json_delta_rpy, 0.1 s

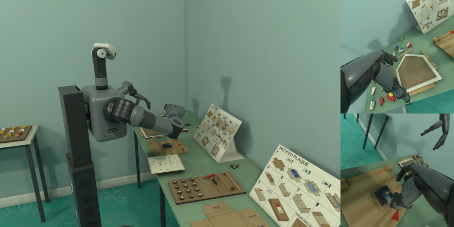R 510 151 105, 1 0 -100, -24 97 0, 20, tips 17 21 108, 26 72 109, 6 44 75, -13 40 66. L 474 496 214, 0 -1 -100, -100 9 0, 96, tips 17 13 122, 29 -106 123, 6 -107 125, -18 -107 121. Base. Camera -281 -1332 830, 46 83 -32, 87 -49 -2

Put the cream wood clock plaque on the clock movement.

{"right": {"position": {"x": -0.3, "y": -0.4, "z": 0.6}}}
